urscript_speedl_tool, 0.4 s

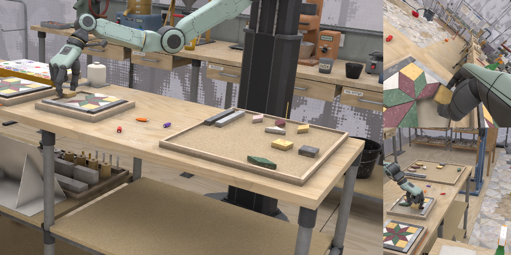R -418 470 1790, -1 100 -1, -45 -2 -89, 28, tips 21 24 148, 20 88 150, 8 54 76, -13 52 68. Base. Camera 535, 2 31 95, 100 -8 0

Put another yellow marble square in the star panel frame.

speedl(in_tool([-0.001, -0.003, 0.046, -0.04, -0.01, -0.05]), a=5)
rq_move(227)
set_thumb([-0.005, 0.002, 0.000])
set_index([0.000, 0.000, 0.000])
set_middle([0.000, 0.000, 0.000])
set_ring([0.000, 0.000, 0.000])
set_base([0.000, 0.000, 0.000])
